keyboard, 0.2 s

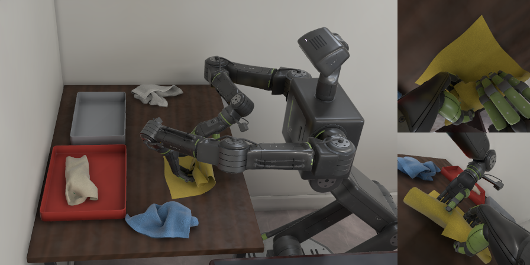R 73 1069 1451, -14 99 -3, -96 -15 -22, 50, tips 15 15 125, 21 81 126, 4 79 125, -13 79 121, -27 81 110. L 65 1073 1385, 96 24 12, 24 -97 2, 57, tips 15 -11 124, 21 -83 125, 4 -84 125, -13 -76 121, -28 -79 109. Base. Camera 1935, 3 56 83, 100 -6 0

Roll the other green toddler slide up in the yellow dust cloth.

R> x8 thumb 0 3 0 index 0 -4 0 middle 0 -4 0 ring 0 -4 0 little 0 -4 0 L> x15
